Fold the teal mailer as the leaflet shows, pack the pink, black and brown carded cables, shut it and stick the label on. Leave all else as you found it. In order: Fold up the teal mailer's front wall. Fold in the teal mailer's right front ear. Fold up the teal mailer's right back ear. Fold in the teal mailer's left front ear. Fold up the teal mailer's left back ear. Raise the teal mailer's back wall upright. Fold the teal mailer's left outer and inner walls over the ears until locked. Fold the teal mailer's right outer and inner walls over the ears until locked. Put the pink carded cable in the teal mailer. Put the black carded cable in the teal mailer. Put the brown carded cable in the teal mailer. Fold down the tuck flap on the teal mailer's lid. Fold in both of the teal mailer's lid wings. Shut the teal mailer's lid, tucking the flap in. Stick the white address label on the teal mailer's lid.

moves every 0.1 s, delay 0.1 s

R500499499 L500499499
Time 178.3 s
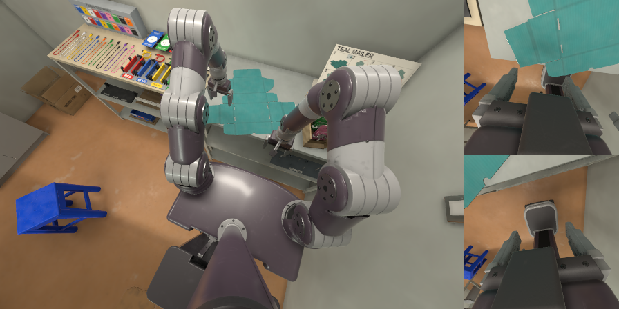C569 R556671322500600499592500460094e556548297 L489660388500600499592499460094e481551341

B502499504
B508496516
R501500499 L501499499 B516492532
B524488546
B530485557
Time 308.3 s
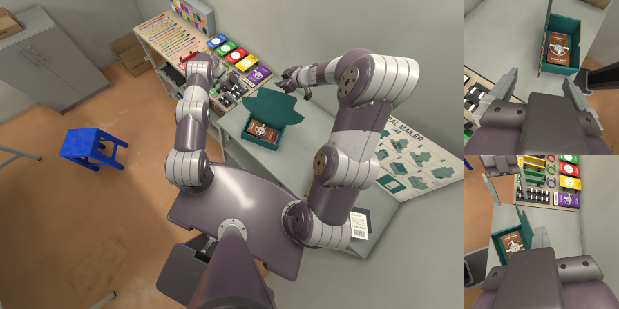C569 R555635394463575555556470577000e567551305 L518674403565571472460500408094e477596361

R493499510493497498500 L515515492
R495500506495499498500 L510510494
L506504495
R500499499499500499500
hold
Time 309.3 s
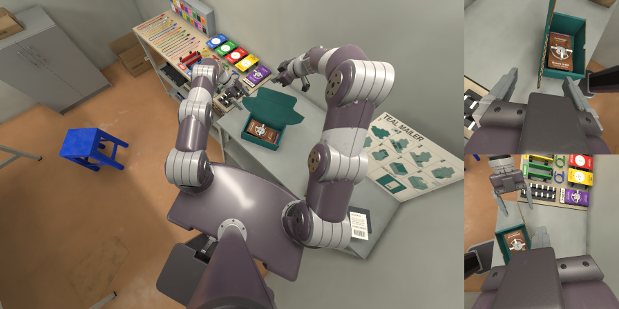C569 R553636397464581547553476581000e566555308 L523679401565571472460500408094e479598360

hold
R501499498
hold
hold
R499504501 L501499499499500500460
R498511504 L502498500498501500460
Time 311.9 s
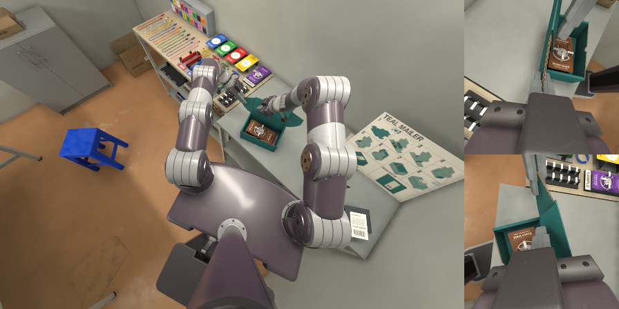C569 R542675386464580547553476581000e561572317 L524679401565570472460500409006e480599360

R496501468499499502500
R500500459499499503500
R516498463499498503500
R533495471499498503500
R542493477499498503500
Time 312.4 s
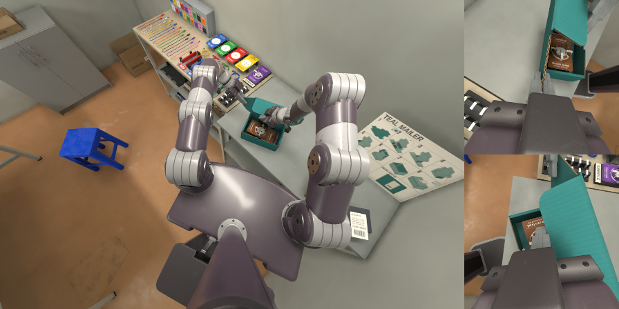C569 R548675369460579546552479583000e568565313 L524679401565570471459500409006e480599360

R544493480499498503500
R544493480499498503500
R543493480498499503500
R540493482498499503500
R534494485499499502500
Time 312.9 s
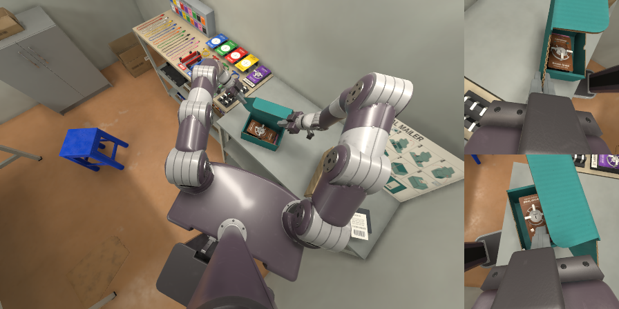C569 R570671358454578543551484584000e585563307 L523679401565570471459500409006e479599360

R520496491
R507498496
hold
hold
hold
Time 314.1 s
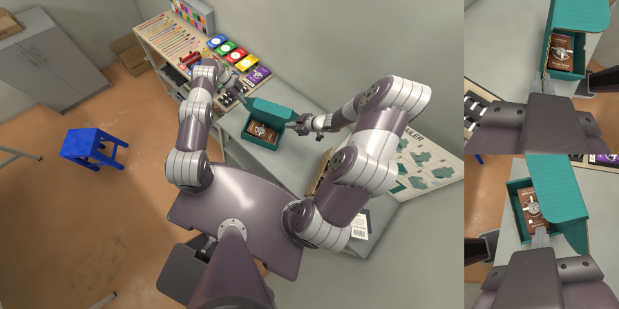C569 R575670356453578542551485585000e589562305 L523678401565571471459500409006e479599360

R514497493499498502540
R528494486498497503540
R536492481498497504540
R540492481498497505518
R542492485498496505500
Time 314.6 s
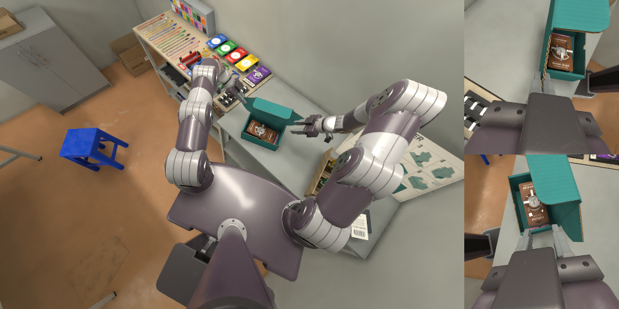C569 R587668351448576539548489587052e599563300 L523678401565571471459500409006e479599360

R542493494497496505500
R533496513497496505500
R523500532498496505500
R514501538498497504500
R508502534498498503500
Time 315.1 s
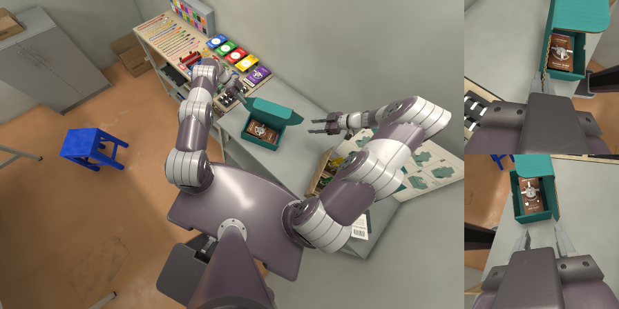C569 R604666357438572530542498591052e608578302 L523678401565571472459500409006e479599360

R495510523
R482518513501500501500
R477521509
R477522509
R483518508
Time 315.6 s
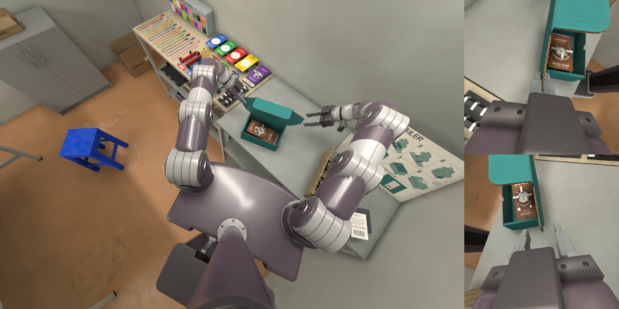C569 R599675367435571528541501591052e604590308 L523678401565571472459500409006e479599360

R488512505
R494505501
R497501499
hold
hold
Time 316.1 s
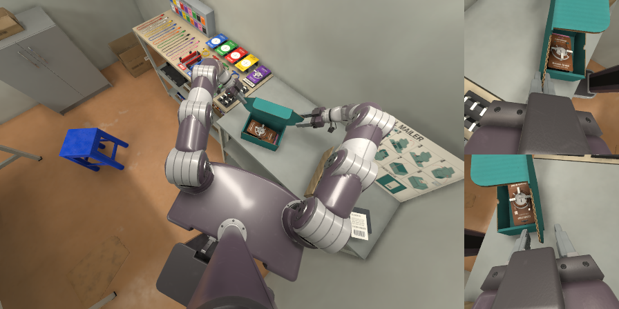C569 R595679369435571529541500591052e603592309 L523678401565570471459500409006e479599360

hold
hold
R499499498
hold
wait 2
R499499499500500500460
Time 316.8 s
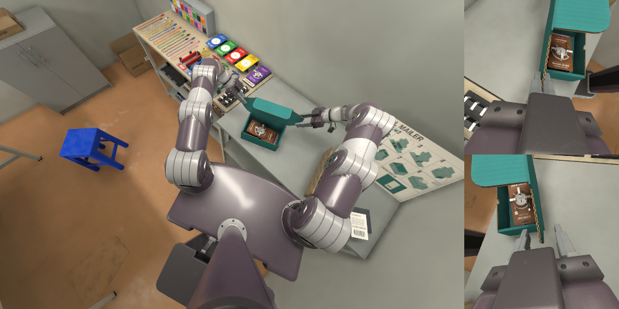C569 R595679369435571529541500591052e603592309 L523678401565570471459500409006e479599360

R499499499500500500460
R500499498500500500460
R500499498500501500487 L499498497500499500500
R498499496501507500500 L499498495500493500500
R497499494501514500500 L498499493500486499500
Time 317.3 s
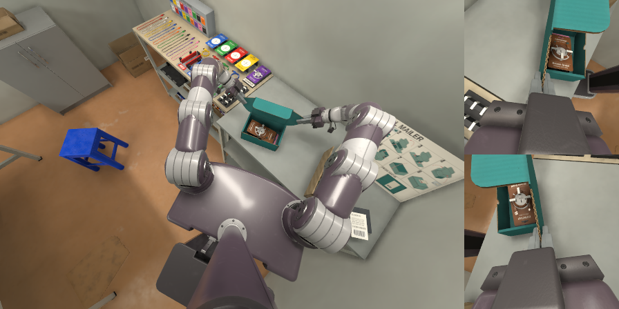C569 R594679369437571532545500589006e603590309 L523678400566571474463500407006e479595360

R496499492500518500500 L498499491500482499500
R495499492500518500500 L498498490500482500500
R495499492500518500500 L499498490500483500500
R494499492500518499500 L499499491500483500500
R493499493500518499500 L500499491501482500500
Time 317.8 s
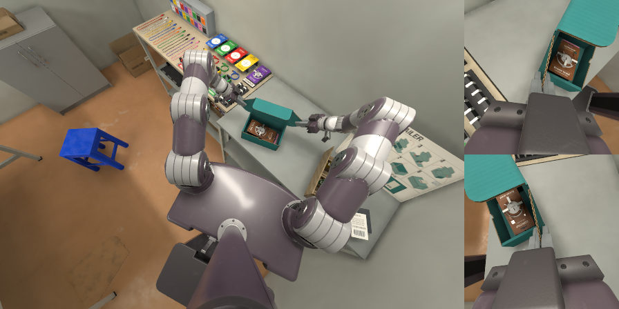C569 R592679365451570552572499569006e601578306 L522678396572570498496501400006e477582357

R493500494500518500500 L500499490501482500500
R492500494501517500500 L501499490500482500500
R492500494501517500500 L502499491500483499500
R492500495501517500500 L503500491501483499500
R491500496501518500500 L504500491501482499500
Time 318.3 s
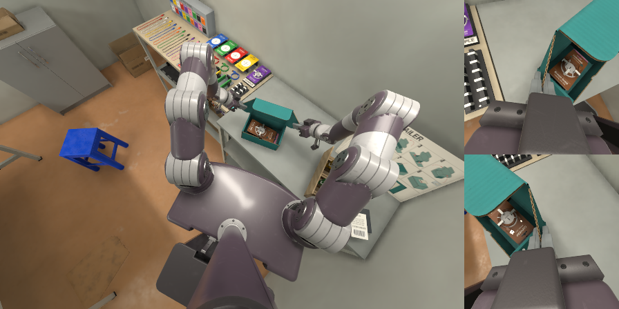C569 R589680363472570566591498541006e594573306 L522679392568569523530502405006e479574352

R491499497501518501500 L504499491501482499500
R491499497502517501500 L504499491501483498500
R491499498503517500500 L505499492501483498500
R491500498503517500500 L505499492501483498500
R490500499502517501500 L506499493502483498500
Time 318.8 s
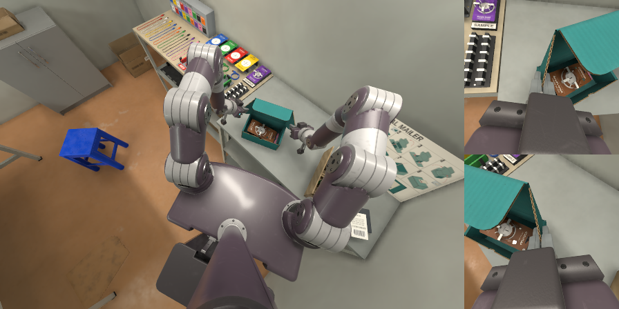C569 R585680361496568574600497508006e583572309 L524679388558567546560502420006e486572346

R490500500502518501500 L506500493502482498500
R491500500503518501500 L507500493502482498500
R491500500504517501500 L507499494502482497500
R491500500504517500500 L507500494501482497500
R491499501504518500500 L507500494502482497500
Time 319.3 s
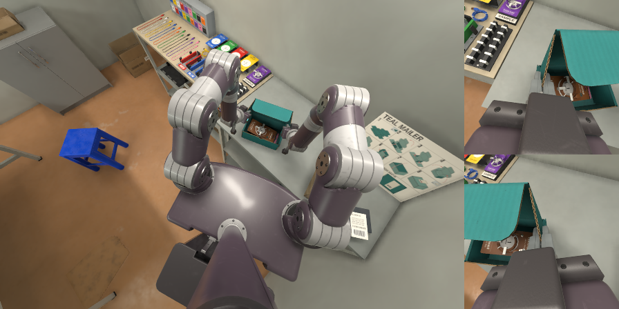C569 R581681361521565574597498474006e567574313 L527680385541564565584501445006e499573340

R491500502504518501500 L507500494502482497500
R491500502504517501500 L506500495502484497500
R493503498508511499500e477516508 L503502494506490496500
R495506494512503496500e485527511 L499505492511496494500
R496509492515499493500 L497508492514500493500
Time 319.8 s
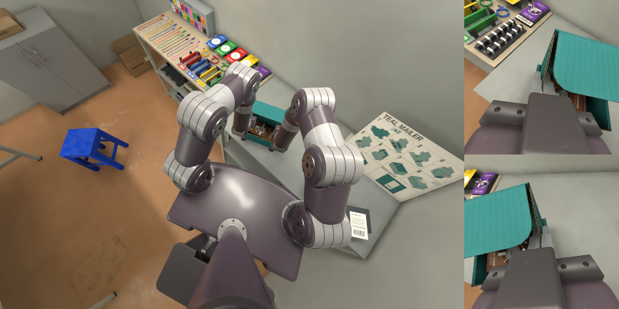C569 R577682360538555574588502453006e554581316 L529681382530554579594499465006e510581335

R496510491516498492500 L496510491516502494500
R497511491517498491500 L496510491518502494500
R497512492517497491500 L496511491518503494500
R497512493516497492500 L497511493517503494500
R497511493514497492500 L497510494515503495500
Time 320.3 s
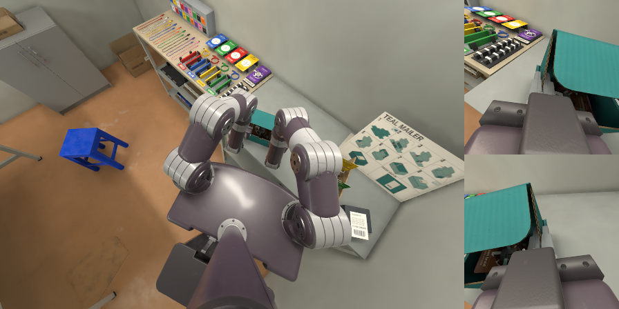C569 R576688357541524588590501457006e550606317 L527687378539523589592499461006e511606334

R497509494511498494500 L498508495512502496500
R498506496508498496500 L499504496508501497500
L500501497
hold
hold
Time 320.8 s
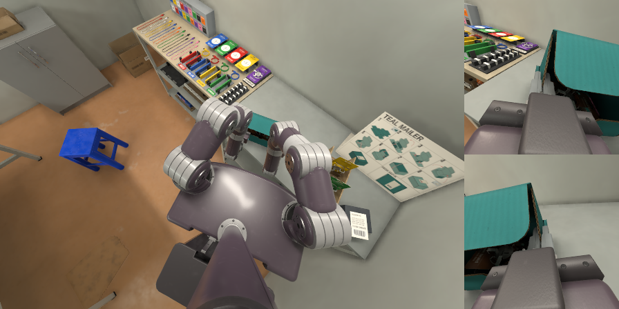C569 R575691355540511591591499460006e549617315 L526690377541510591591500459006e509616333

L500499499500500500522
hold
hold
hold
L499499498500502500500
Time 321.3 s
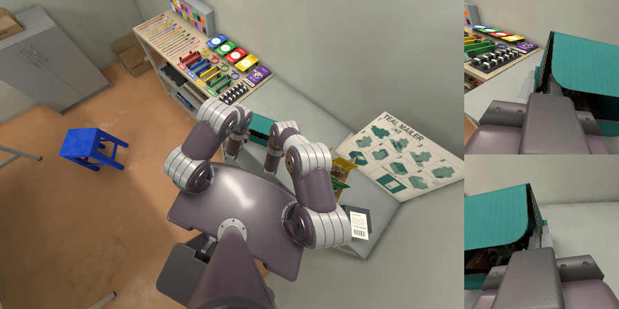C569 R575691355540511591592499460006e549617315 L526690377541510591591500459028e509616333

L496499492500508501500
L493498485500515501500
L489497479501518500500
L487496474501519499500
L487496472500518500500
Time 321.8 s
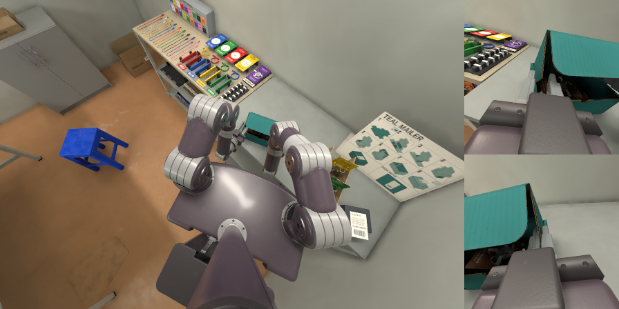C569 R575691355540512591592500460006e550617315 L522689368562511578578501438028e492617340

L486495476500515501500
L477490491496509504500
L469483507491503508500
L478472515489501511500
R500499499 L492463517489501511500
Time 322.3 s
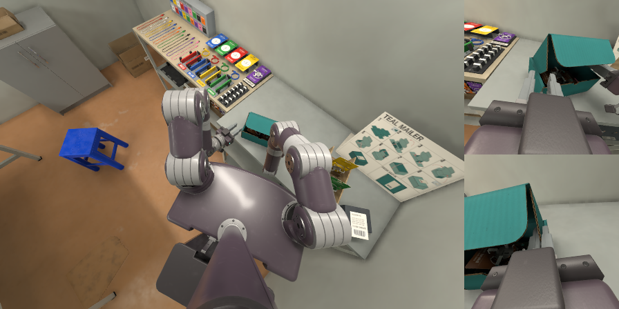C569 R576691355540511591592499460006e550617315 L511682367570525567569500428028e470600345

L504457516489500511500
L511457514488500512500
L520462515488500512500
L527469517489500511500
L535477517489500511500
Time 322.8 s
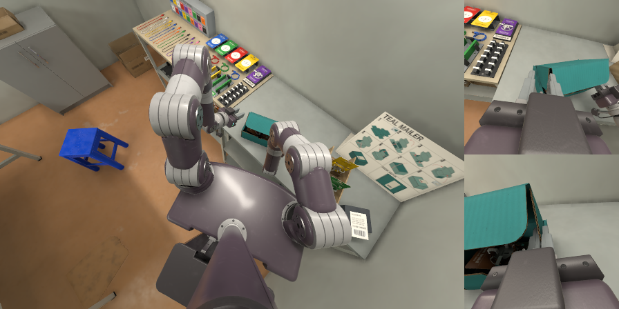C569 R575691356540511591592499460006e550617316 L518662376561553558569499428028e481562337

L540485516489499511500
L543495513489499511500
L542504510489500510500
L538515505491500508500
L531523498495500506500
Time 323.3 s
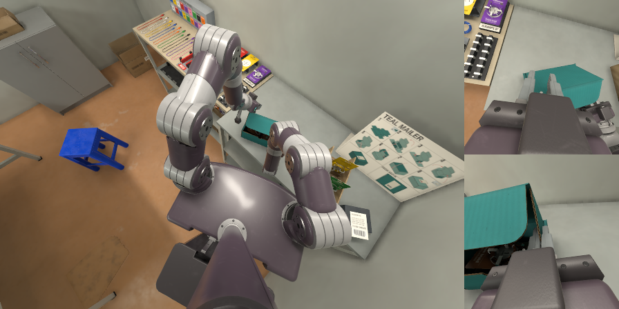C569 R575691355540512591592499460006e549616315 L540662383549574546570498429028e498555332

R500499499501500499500 L516522490498500503500
L501516485
L496509489
hold
L499500499
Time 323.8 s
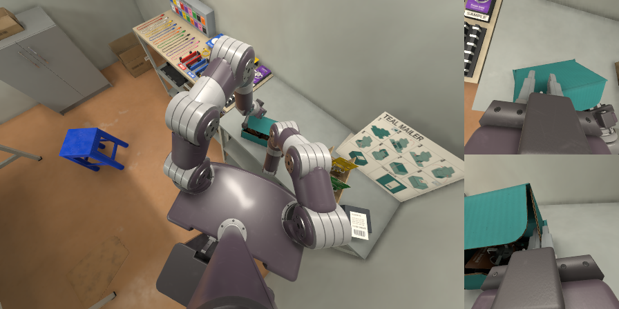C569 R575691355540511591592499460006e549617315 L544669379547576545570498429028e503560332

hold
hold
hold
R500499499501500500522
hold
hold
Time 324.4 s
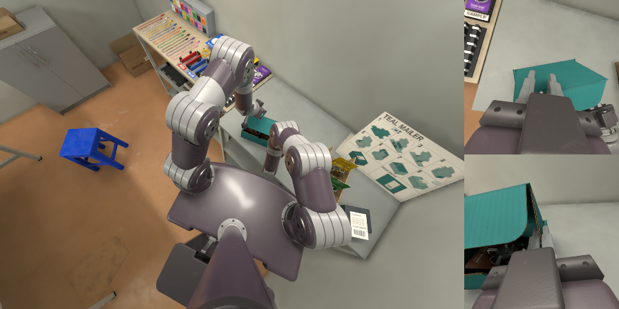C569 R575691355540511591592499460028e549617315 L543669379547576545570498429028e503560332

hold
R498499495497498501500
R495498488491494504500
R492497481486492505500
R490497475484492505500
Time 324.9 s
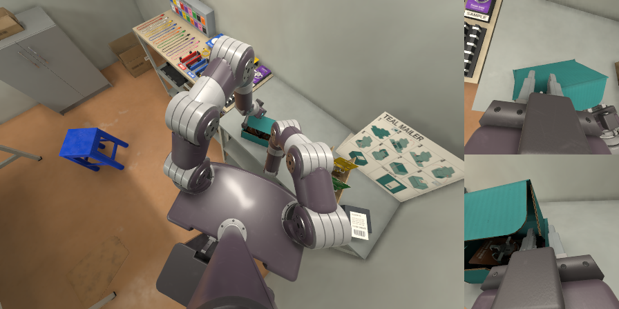C569 R574690352534521592594499465028e552610316 L543669379547576545570498429028e503560332

R488496472483493505500
R488496471482495506500
R484490475483495507500 L499500497
R476479484487494509500 L498502494
R470473498490494512500 L497503492
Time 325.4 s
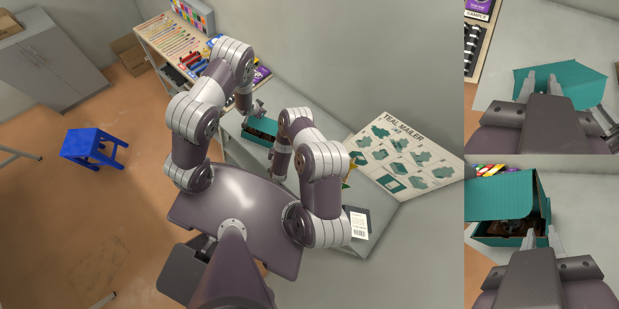C569 R566687339520551584597502476028e550590315 L543670379547576545570498429028e503560332

R470474514490494513500 L497504492
R479487520492495510500 L497505492
R493508518496497505500 L497505492
R503522514 L497505492
R505524510 L497507491
